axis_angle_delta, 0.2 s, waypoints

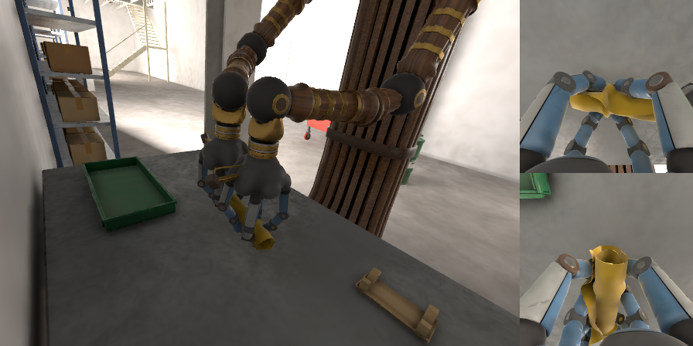R 647 11 868, 1 0 -100, -72 69 -1, 7, tips 0 -12 175, 12 3 175, 2 14 176, -12 -3 174. L 649 144 870, 0 0 -100, 72 -70 0, 36, tips 0 31 178, 25 10 177, -8 -25 178, -27 -7 178. Base. Camera 939 468 1199, -61 -68 -40, -77 63 11

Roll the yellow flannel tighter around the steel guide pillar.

right position: -5.0 0.0 -2.3; rotation: 0.44 0.81 0.39 0.2; gripper: 0.0; thumb: 0.0 1.0 -0.5; index: -1.8 -0.4 -1.1; middle: -0.3 -1.9 -1.2; ring: 1.4 0.3 -0.9
left position: -5.0 0.0 -2.5; rotation: 0.91 0.31 0.27 0.2; gripper: 2.2; thumb: 0.0 -1.4 -0.6; index: -1.9 -1.0 -0.9; middle: 0.8 2.2 -1.2; ring: 2.3 0.7 -1.1
base: 0.0 -0.1 0.0
